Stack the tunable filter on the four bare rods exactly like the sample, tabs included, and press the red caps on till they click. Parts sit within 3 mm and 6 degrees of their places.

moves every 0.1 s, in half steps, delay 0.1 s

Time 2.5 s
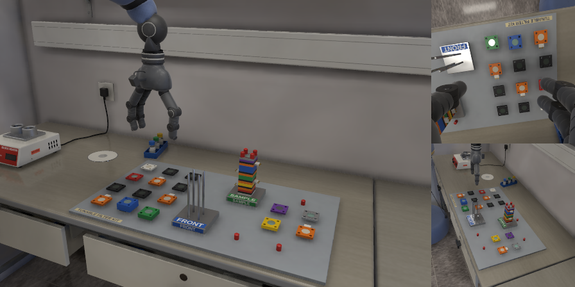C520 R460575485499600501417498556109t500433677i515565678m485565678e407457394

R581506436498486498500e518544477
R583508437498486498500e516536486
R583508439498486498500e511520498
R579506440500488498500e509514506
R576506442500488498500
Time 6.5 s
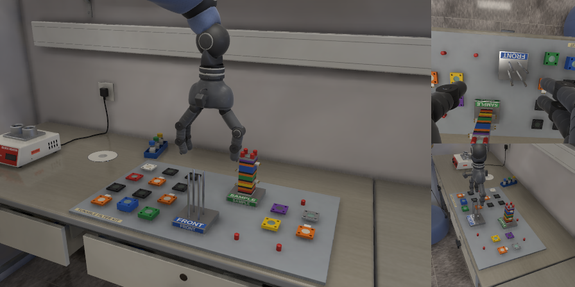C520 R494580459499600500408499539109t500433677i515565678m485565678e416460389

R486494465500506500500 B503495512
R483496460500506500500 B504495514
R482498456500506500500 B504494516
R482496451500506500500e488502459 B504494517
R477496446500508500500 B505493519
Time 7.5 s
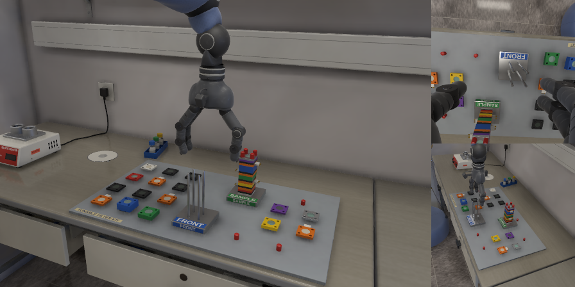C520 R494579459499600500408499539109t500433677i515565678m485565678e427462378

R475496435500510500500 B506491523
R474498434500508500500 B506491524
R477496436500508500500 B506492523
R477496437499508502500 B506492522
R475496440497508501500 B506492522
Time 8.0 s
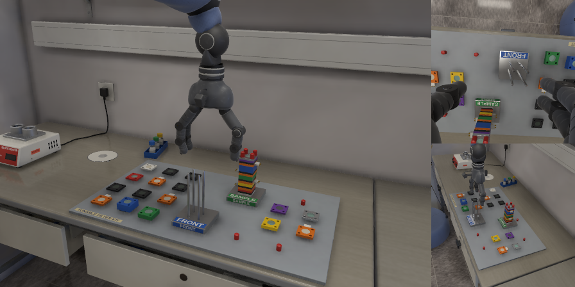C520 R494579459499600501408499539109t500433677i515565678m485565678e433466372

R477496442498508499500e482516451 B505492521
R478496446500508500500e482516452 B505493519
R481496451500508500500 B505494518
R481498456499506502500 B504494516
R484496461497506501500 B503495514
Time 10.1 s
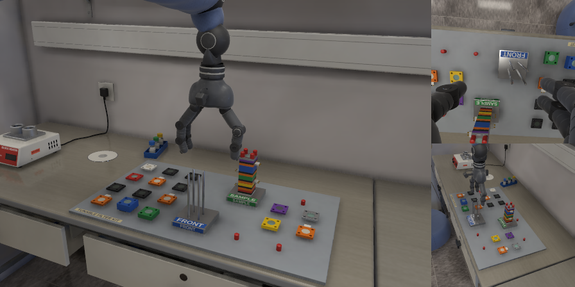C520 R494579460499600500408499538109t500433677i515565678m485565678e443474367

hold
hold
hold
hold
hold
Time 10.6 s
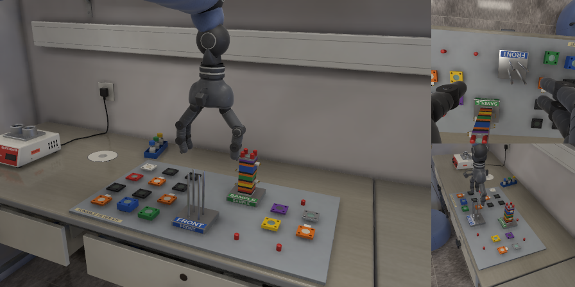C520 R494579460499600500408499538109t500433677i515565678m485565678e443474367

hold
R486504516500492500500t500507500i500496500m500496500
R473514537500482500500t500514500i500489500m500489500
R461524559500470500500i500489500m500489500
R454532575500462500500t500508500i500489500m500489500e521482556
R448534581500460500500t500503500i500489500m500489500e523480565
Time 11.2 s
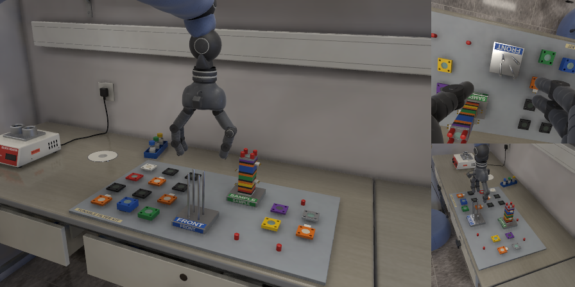C520 R487585472499600500402499519086t500446677i515555678m485555678e446471377

R446534583502458500500t500502500i500488500m500488500e523486565
R446536581502458500500t500504500i500488500m500488500e524492567
R446534581502458500500t500510500i500495500m500495500e524496575
R448534581502460502500t500512500i500495500m500495500e522496576
R450534579502460502500t500502499i500497499m500497499e524510571
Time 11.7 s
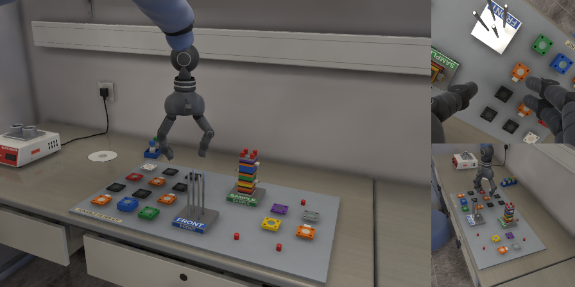C520 R474595494499600499402499480065t500455677i515542678m485542678e452467398

R450532577502460500500t500502500i500497500m500497500e525530565
R448532579502460500500t500504499i500497499m500497499e526538565
R450532579502462500500t500501500i500499500m500499500e526544567
R450534581502460500500t500502500i500498500m500498500e524544571
R448536581502458500500t500509499i500492499m500492499e522548574
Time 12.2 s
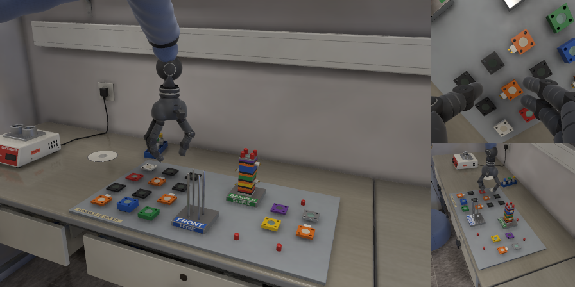C520 R461605516499600499416499445058t500458676i515539678m485539678e459475419

R446536581502458500500t500501500i500499500m500499500e514534584
R446534581502460502500t500507499i500495499m500495499
R448532581502460500500t500498501i500504501m500504501
R450534579502460500500
R452532577502462500500t500497501e496516590
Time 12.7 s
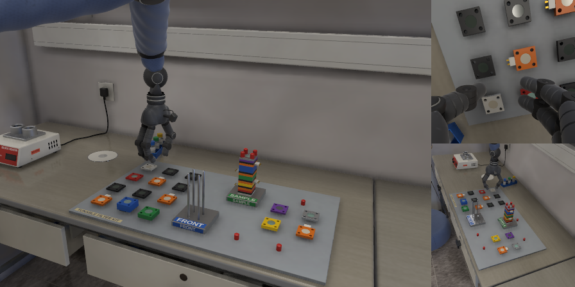C520 R447615539499600499444499417052t500462676i515537678m485537678e460480444

R459526563502468500500e494510574
R471516545502478500500
R483508522502488500500
hold
hold
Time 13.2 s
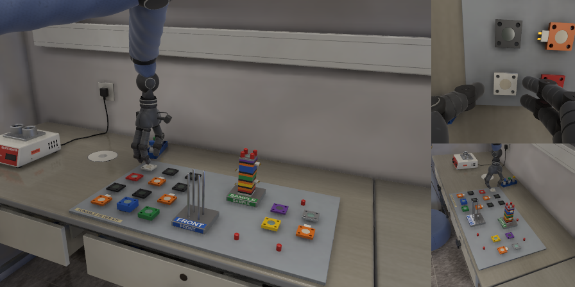C520 R441620549500600499460499409055t500461677i515538678m485538678e459482457

hold
R492512498t500501500i500499500m500499500
R490528496t500503499i500497499m500497499
R492534496t500501500i500499500m500499500
R494530498i500499500m500499500
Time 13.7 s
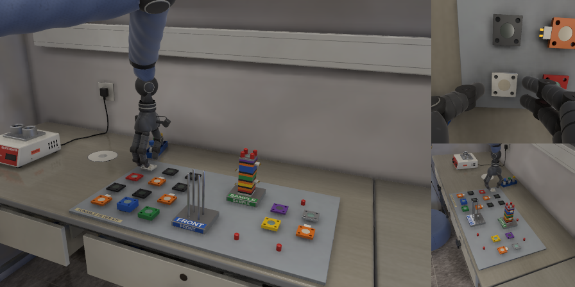C520 R440625548500600499459499409051t500462676i515536678m485536678e459485457

R494524498
R496516500
R498508500
R498506500
hold
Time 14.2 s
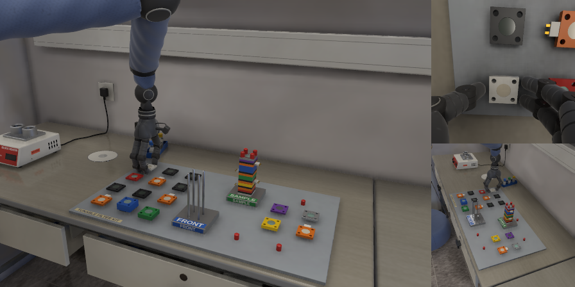C520 R439630548500600500459500409052t500462676i515537678m485536678e460488458

hold
R498502500
hold
R498500500
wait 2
Rt500505500i500495500m500495500
hold
Rm500495500
Rt500505500i500495500m500495500
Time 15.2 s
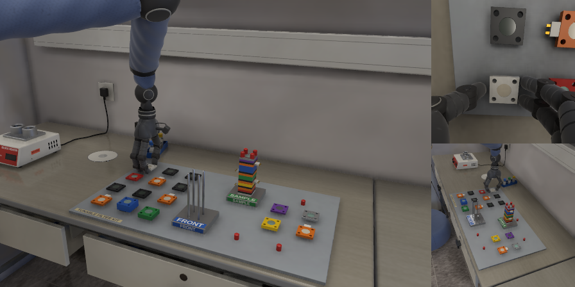C520 R439629549500600500459500409047t500464677i515533678m485533678e460488458

Rt500505500i500495500m500495500
Rt500505500i500495500m500495500
Rt500502500i500495500m500495500
Rt500503499i500499500m500499500
Rt500506498i500497499m500497499
Rt500507498
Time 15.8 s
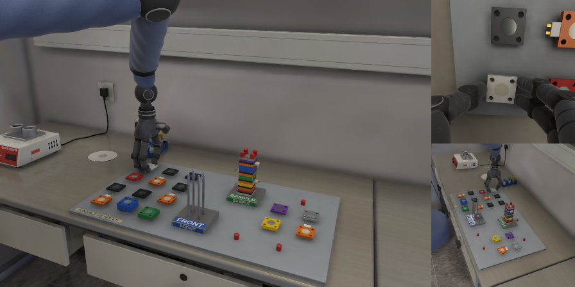C520 R439629549500600500459500409041t500465677i515529678m485528678e460488458

R498490496t500508498i500497499m500497499
R500470492t500507499e498478490
R509450478i500496499m500496499e499468468
R523440451498500500500e503470440
R534444431e504474418
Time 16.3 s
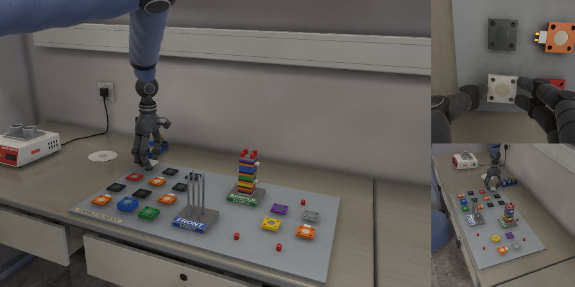C520 R442621543500600499459499409040t500467677i515530678m485529678e460482450

R540452421e508498400
R544456417e509518388
R544458417e504510394
R542456419e496496404
R540458421e490490410
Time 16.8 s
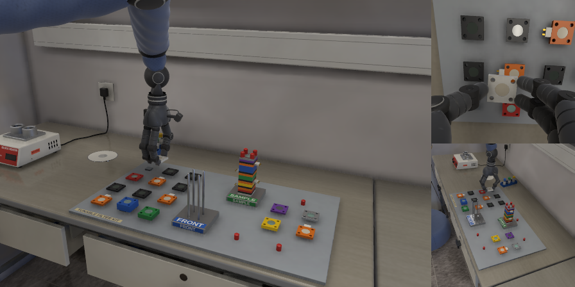C520 R454609521499600500459499409040t500467677i515530678m485529678e461481422

R542458417e486490410
R542458417
R544456419
R544458417
R544456417e478502416
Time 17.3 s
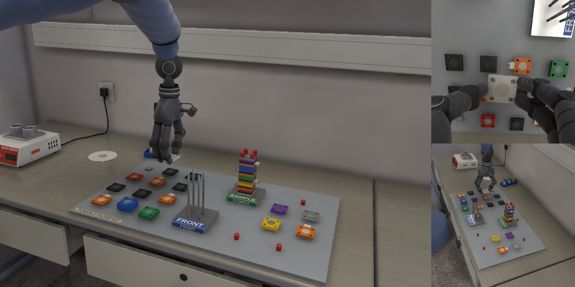C520 R467598498499600499459499409040t500467677i515530678m485529678e456480396

R542456417e476504423
R542458419e474506423
R542462417
R544470417
R544482417
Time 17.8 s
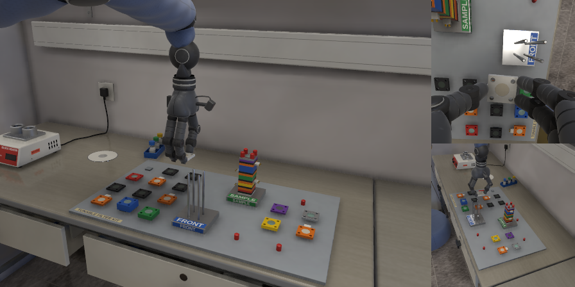C520 R479589475499600500459499409040t500467677i515530678m485529678e449483374

R536494429e479516448
R527506449e485506468
R515506474e494504486
R504502490e498504492
R498498498
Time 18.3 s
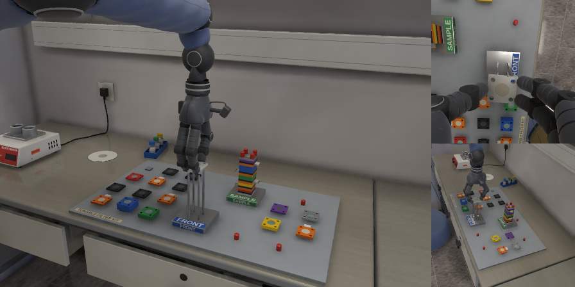C520 R486590463499600499459499409040t500467677i515530678m485529678e445486366

hold
hold
R496504500500494498500
R494512500500490498500
R494512500500494500500
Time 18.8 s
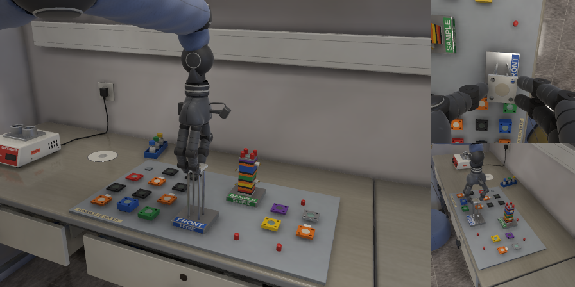C520 R486592462500600499463499407040t500467677i515529678m485529678e445486366

R496508500
R496508500
R496508500
hold
R498498500
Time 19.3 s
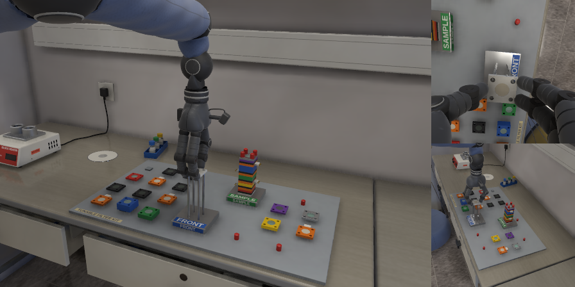C520 R485594463499600499463499407040t500467677i515529678m485529678e446487366

hold
hold
R496512500
R496530500
R498550500
R498562500e508516510
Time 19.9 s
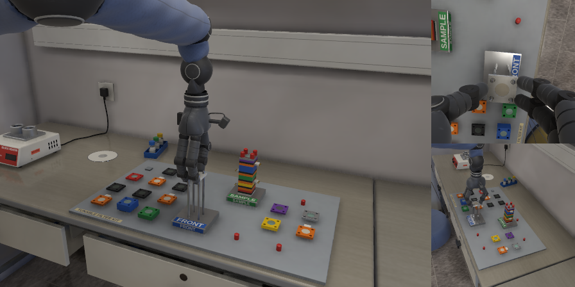C520 R485599463500600499463499407040t500467677i515529678m485529678e446489367

R496568500e508516510
R496568500
R496566500e508538504
R496562500e508540504
R496546500e506534502
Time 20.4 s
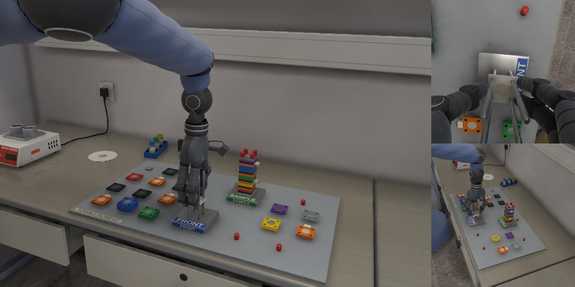C520 R485619463499600498463498407040t500467677i515529678m485529678e449496370

R498528500e502522496
R496512500e500518494
R496500500e500508498
hold
hold
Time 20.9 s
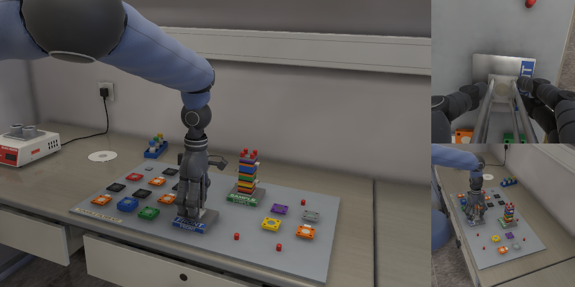C520 R485625462500600499463499407040t500467677i515530678m485529678e449499370

Rt500504499i500497499m500497499
Rt500501500i500499500m500499500
Rt500499500i500501500m500501500
Rt500498500i500502500m500502500
Rt500497500i500504500m500504500
Rt500496500i500505500m500505500
Rt500496500i500507500m500508500
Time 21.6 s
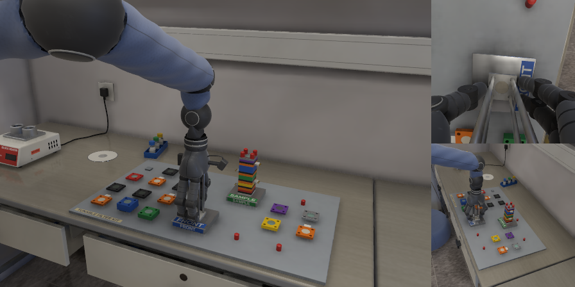C520 R485625462500600499463499407047t500463677i515533678m485532678e449499370

Ri500505500m500506500
hold
hold
R496494502
R484478506
R466464513
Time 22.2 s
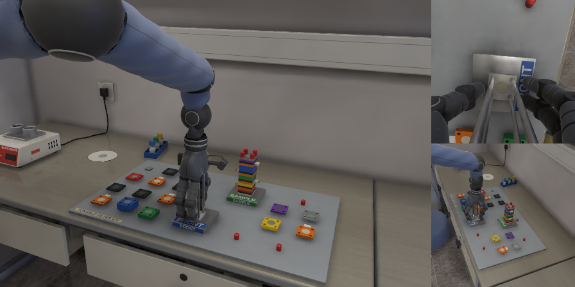C520 R485624463500600499463499407055t500461677i515538678m485538678e449498370

R437470527
R417484544
R434492571e523480553
R460496595500502502500
R488498608500504502500
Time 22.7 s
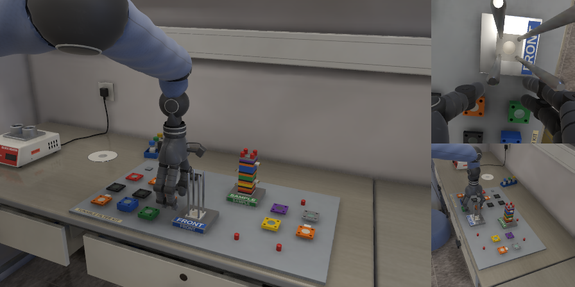C520 R470619476500600499463499407055t500461677i515538678m485538678e454494381

R506498608
R512496606502504500500e528486605
R512496602502504500500e524490599
R508496584e516492582
R505498556e509500554
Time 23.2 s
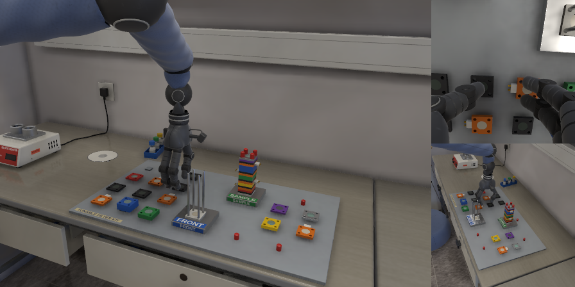C520 R472619504499600498460498408055t500461677i515538678m485538678e461490409

R503496528502502498500
hold
hold
hold
R496514502t500501500i500499500m500499500
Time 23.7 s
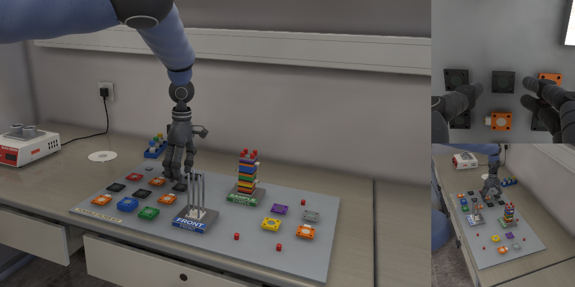C520 R472619510500600499459499409055t500461677i515538678m485538678e461490412

R496530502m500498500
R496538500
R498534500500500500500i500499500
R496526498
R496516500
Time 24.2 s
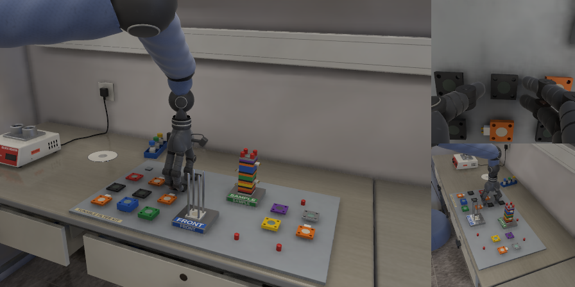C520 R472627510499600499459499409053t500461677i515537678m485537678e462494414

R498506500
R498500500
hold
hold
Rt500505500i500494500m500494500
hold
